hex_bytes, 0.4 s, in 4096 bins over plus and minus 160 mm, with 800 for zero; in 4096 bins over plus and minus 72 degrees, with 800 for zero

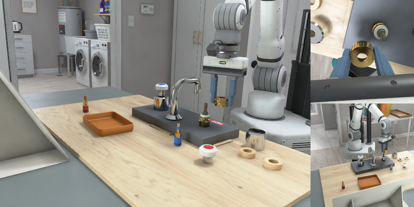R 194 196 805, 0 100 0, -86 0 51, 39. Camera 1117, 1 26 97, 100 -3 0

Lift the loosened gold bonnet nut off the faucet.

7C478FA7B8007FC9B1FF2
